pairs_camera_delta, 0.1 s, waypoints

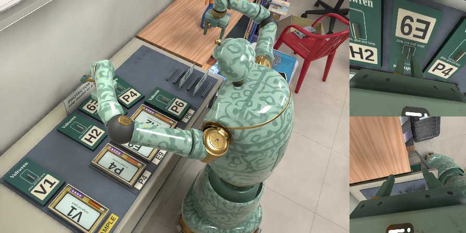R 193 -411 1531, -11 61 78, 87 44 -22, 75. L -294 -42 1296, -11 62 78, 49 -65 58, 16. Base. Camera 1898, 11 -61 -78

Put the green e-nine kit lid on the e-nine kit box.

R: position x=+0 y=+0 z=+0 | L: position x=-3 y=+13 z=+17 rotation rx=+0.1 ry=-0.1 rz=+0.1 | base forward=+0 left=-1 turn_left=+0.0
